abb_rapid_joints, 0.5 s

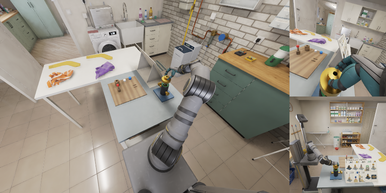R joints 63 38 16 75 45 62 -55, 483 -301 204, 14 48 -87, 99 -13 8, 29, tips 13 18 104, 17 59 105, 4 60 105. Torso joints 577. Base. Head -26 50. Camera 9 124 695, 58 -28 -77, -44 -90 0
MoveAbsJ [63.5,38.1,15.7,74.6,44.6,61.8,-55.0], vmax, fine, tool0;
g_MoveTo 29.3;
Set_thumb [13.1,17.7,104.4];
Set_index [17.3,59.4,105.3];
Set_middle [3.5,59.7,105.1];
Set_torso [577.2];
Set_base [0.0,0.0,0.0];
Set_head [-26.0,50.0];

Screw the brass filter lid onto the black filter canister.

MoveAbsJ [63.1,40.1,15.7,78.1,44.6,56.6,-59.5], vmax, fine, tool0;
g_MoveTo 14.7;
Set_thumb [15.2,42.6,96.4];
Set_index [16.8,42.7,100.2];
Set_middle [3.6,53.6,103.1];
Set_base [0.0,-0.1,0.0];
Set_head [-25.9,50.0];
